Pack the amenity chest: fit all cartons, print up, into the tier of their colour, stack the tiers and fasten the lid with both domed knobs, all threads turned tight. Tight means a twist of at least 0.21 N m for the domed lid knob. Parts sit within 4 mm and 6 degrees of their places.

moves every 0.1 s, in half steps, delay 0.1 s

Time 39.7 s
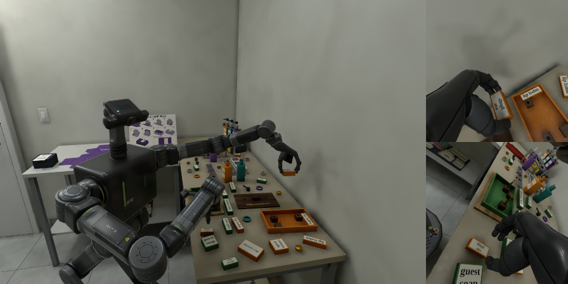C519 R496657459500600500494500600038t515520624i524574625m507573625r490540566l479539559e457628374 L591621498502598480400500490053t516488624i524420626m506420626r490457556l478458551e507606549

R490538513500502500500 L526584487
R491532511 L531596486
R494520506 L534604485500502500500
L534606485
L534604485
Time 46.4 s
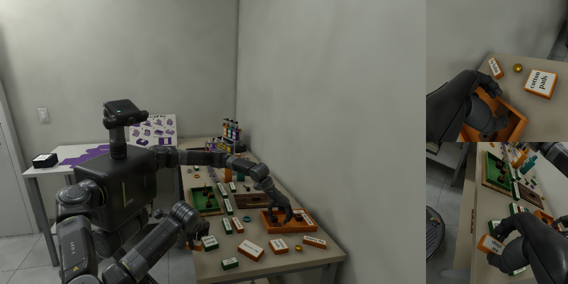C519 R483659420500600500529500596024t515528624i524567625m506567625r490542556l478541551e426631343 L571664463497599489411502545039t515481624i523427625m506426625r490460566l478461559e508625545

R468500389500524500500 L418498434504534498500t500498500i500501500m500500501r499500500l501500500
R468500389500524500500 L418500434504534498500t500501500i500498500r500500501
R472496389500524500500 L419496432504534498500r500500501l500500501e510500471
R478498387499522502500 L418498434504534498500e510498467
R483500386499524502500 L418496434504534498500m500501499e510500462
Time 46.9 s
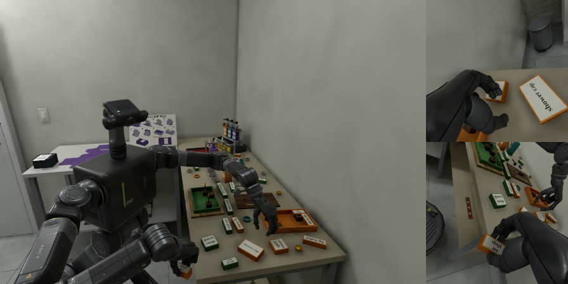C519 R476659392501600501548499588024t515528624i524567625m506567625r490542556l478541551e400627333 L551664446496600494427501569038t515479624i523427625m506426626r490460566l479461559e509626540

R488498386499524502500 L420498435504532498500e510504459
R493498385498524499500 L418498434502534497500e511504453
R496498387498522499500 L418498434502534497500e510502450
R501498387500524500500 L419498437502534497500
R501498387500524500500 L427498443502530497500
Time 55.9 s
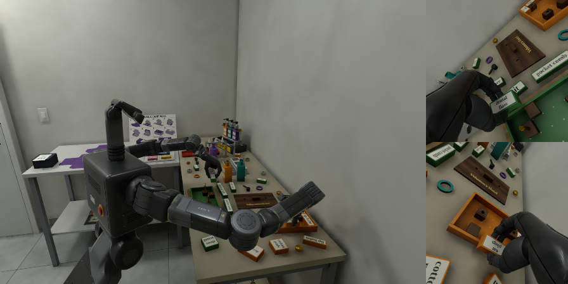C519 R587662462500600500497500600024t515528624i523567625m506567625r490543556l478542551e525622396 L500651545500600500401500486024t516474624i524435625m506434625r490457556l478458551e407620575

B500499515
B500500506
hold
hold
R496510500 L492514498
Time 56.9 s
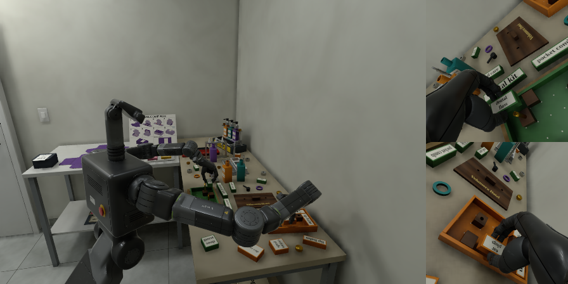C519 R586666469500600500492500600024t515528624i523567625m506567625r490543556l478542551e528623402 L496662547500600500402500482024t516474624i524435625m506434625r490457556l478458551e400625574

L497520501
hold
hold
Rt502509498i499494498 L497498501
hold
hold
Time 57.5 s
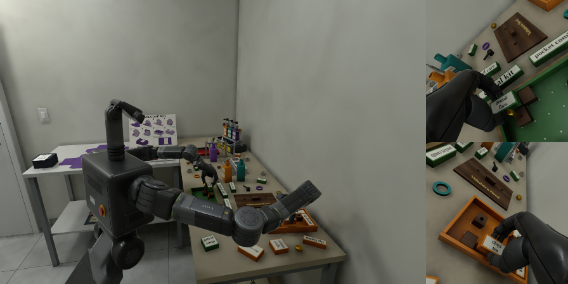C519 R586666468500600500493500600024t515528624i523567625m506567625r490543556l478542551e528623402 L496666547500600500402500481024t516474624i524435625m506434625r490457556l478458551e399628574

R497498501500502500500 L499498502499498497500
R497500501500504500500 L499500502
R497504501 L499504502
R496508500 L497508501500498500500
R496510500 L497512501
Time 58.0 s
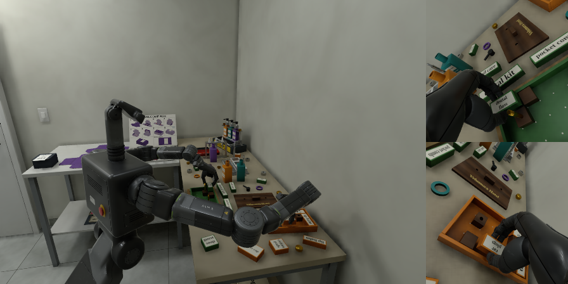C519 R586666469500600500494500600024t515528624i523567625m506567625r490543556l478542551e528623401 L496666547501600500402501481024t516474624i524435625m506434625r490457556l478458551e399629574

R496512500 L498512499
R497510498 L498510499
R497508498 L500508500
R497502498
L497500501
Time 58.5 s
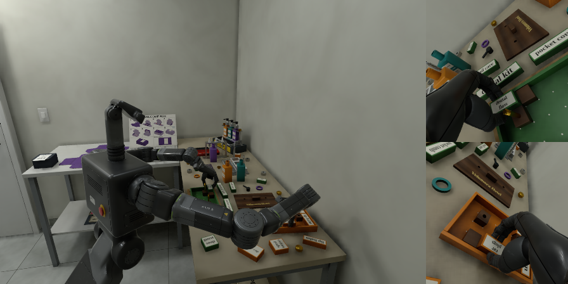C519 R586670468500600500494500600024t515528624i523567625m506567625r490543556l478542551e527624401 L496670547500600500402500480024t516474624i524435625m506434625r490457556l478458551e399631573

Lt500488497i499506499m500505498
hold
Rt500510498i500495499
hold
hold
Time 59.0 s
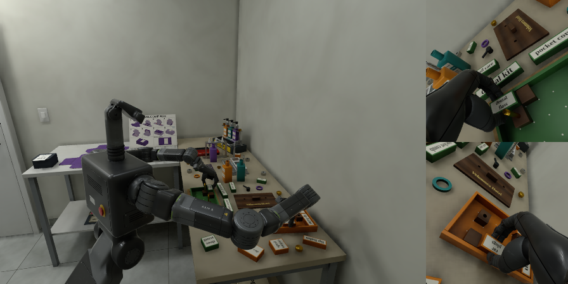C519 R586670468500600500494500600024t515527624i523567625m506567625r490543556l478542551e527624401 L496670548501600500402501480024t515474624i524435626m507434625r490457556l478458551e399631573

L497500501
hold
hold
Rt500505499i500497500m500498500 Lt501494499i500503499m500503499
Rt501500500i500499500m500499500 Lt501500500i500500501m500501500
Rt500499500i500501500m500501500 Lt500501500i500499500m500499500
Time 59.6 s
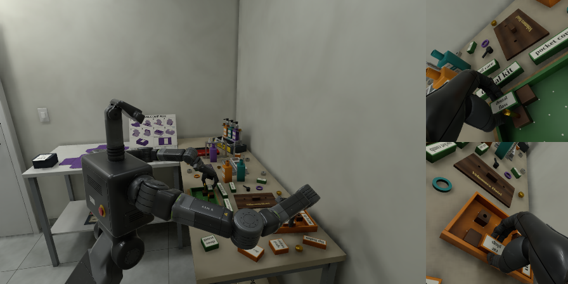C519 R586670468500600500494500600025t515527625i524567625m506567626r490543556l478542551e527624401 L496670548501600500402501480024t515474624i524435626m507434625r490457556l478458551e399631573

Rt500499500i500502500m500502500 Lt500501500i500498500m500498500
Rt500498500i500503500m500503500 Lt500501500i500497500m500497500
Rt500497500i500503500m500503500 Lt500502500i500496500m500497500
Rt500494500i500504500m500504500r500498504l501498502 Lt500505500i500490500m500495500r500501504l500500502
Rl500499503 Lt500504500i500490500l500501503
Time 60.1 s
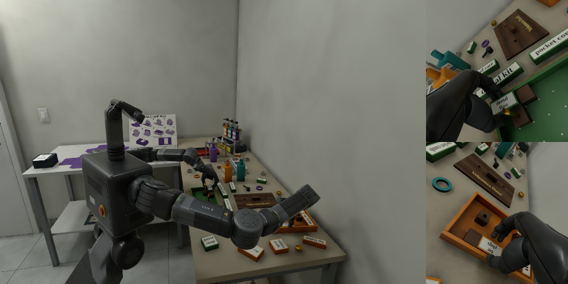C519 R586670468500600500494500600032t515524625i524571625m506571626r490543556l478542551e527625401 L496670548501600500402501480031t515477625i524433626m507431625r490457556l478458551e399631573

Rt500497500r500498507l501498505 Lt500502500i500494500m500496501r500502506l501503504
Rl500499504 Li500500499r500500504l501502505
R504486493500506500500r500500504 L498482499i500502500m500499500r500499503l500500503
R518468478500516500500r500500502l500500502 L498456499r500500502l500500503
R535460460500526500500r500500502 L509430501r500500502e517458503
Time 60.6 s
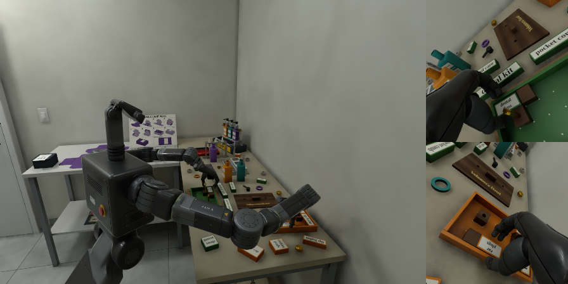C519 R587669468500600500497500600038t515520625i524573626m506573626r490540564l478540557e527624401 L496669548501600500402500480039t515480625i524426625m507427626r490458563l478460557e399631573

R549468440500534500500r500500502l500500502 L526416503500496500500
R557484434500538500500 L552440507r500501501l500500501
R563492428498540499500 L575486511500494500500r500501501
R559498435498538499500l501499501 L576530512
R551496444498534499500 L554550511502496501500
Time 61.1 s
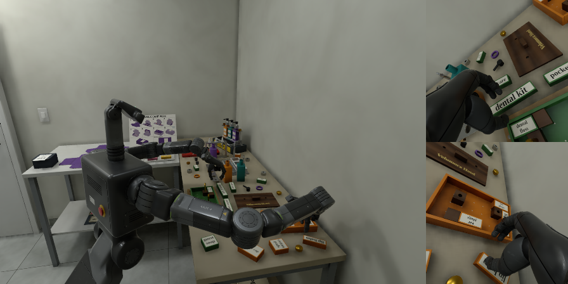C519 R601664452499600500527500596038t515520625i524573626m506573626r490540566l478540559e527621398 L508657549500600499403500477039t515480625i524426626m507426625r490459565l478461559e408622570

R532496461499524497500 L526542506
R513494482499512497500 L507520504l501500500
L497504501
R496496500
hold
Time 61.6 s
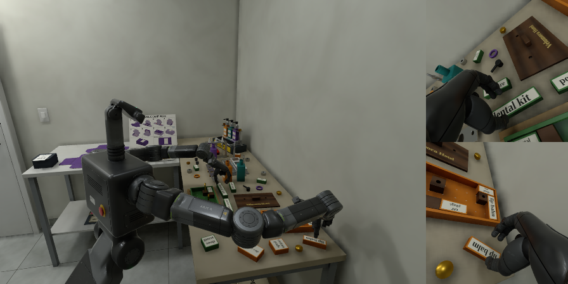C519 R607664446500600500540500591038t515520625i524573626m506573626r490540566l479539560e527620397 L514664550500600500403500476039t515480625i524426626m507426625r490459566l479461559e414626566

R497500501 L498502499
R497514501 L498514499
R497528501 L498530499
R496538500 L498540499
R497540501 L498540499
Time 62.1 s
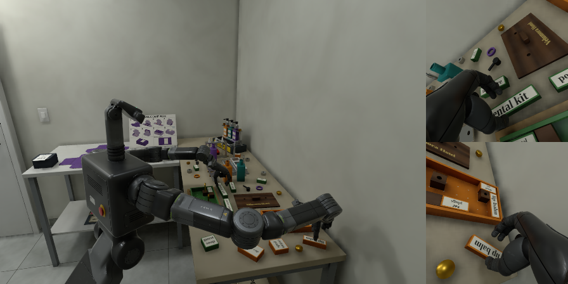C519 R607668446500600500540500592038t515520625i524573626m506573626r490540566l479539560e527622398 L514669550500600500403500476039t515480625i524426626m507426625r490459566l479461559e414627566

R497534498 L497534501
R497524498 L497526501
R496512500
L496504500
hold
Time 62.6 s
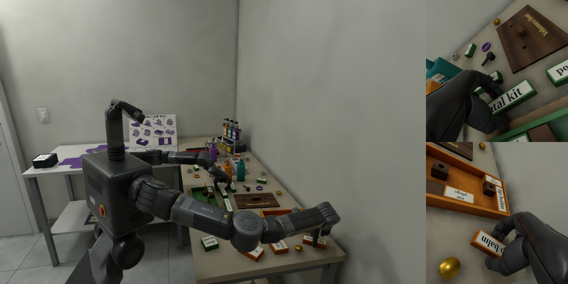C519 R607675446500600499540500592038t515520625i524573626m506573626r490540566l479539560e527625398 L514676550500600500403500476039t515480625i524426626m507426625r490459566l479461559e413632565

L497498501
hold
Rt500506500i500495500m500494500 Lt500494500i500506500m500505500
hold
Rt500506500i500494500m500494500 Lt500494500i500506500m500505500
Rt500505500i500494500m500494500 Lt500495500i500506500m500505500
Rt500501500i500494500m500494500 Lt500495500i500506500m500505500
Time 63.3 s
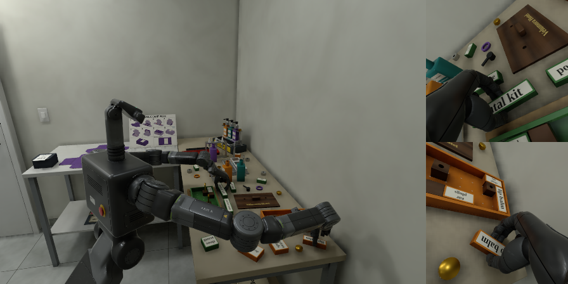C519 R607675446500600500540500592027t515525625i524567626m506567626r490540566l479539560e527625398 L514676550500600500403500476027t515474625i524432626m507432625r490459566l479461559e413632565

Rt500504499i500499499m500498499 Lt500499500i500502500m500501500
Rt501509498i499498499m500498498r500500498l500501499 Lt500494498i499503499m499502499
Rt501515496i499497498m500497497r500500497l501500497 Lt501489497i499505498m499503498r500500497l500500498
Ri499495499m500495498l501500497 Lt501486496i499507498m499505498
Ri499494499m499493498r500500497l501500497 Lm500505498r500500497l501500497
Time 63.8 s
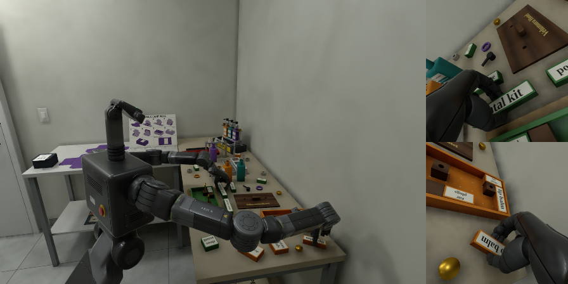C519 R607675446500600500540500592024t515527624i524566625m507566625r490540564l479539558e527625398 L514676550500600500403500476024t515473624i524434626m506434625r490459564l479461558e413632565

R497484501r500500497 L497484501m500506498r500500497e502486504
R497460501i499493498r500500497l500500498e503480499 L497460501l501499498
R492434507500496500500r500500497l500500498 L497430501t501488497i499508498r500500497l500500498
R481416517500490500500 L497406498
R465428535500482500500m500494498r500501497l500501498 L483402493r500499497l500500498
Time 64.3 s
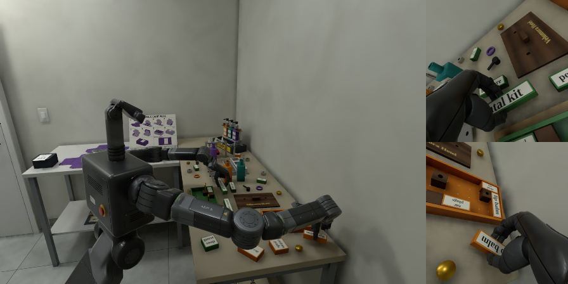C519 R606667447500600500539500592024t515527624i523566625m506566625r491540560l479539554e527621398 L514667550500600500403500476024t515473624i524434626m506434625r490459560l479461555e414627566

R447456559500474500500 L464410482498502499500
R433484575500466500500 L439438469
R429498582500464500500r499501499l500501499 L419468460500504500500r499499498l500499498
R430506580502464501500 L405490452e449500528
R432518576502466501500 L402498450500504500500e447502527
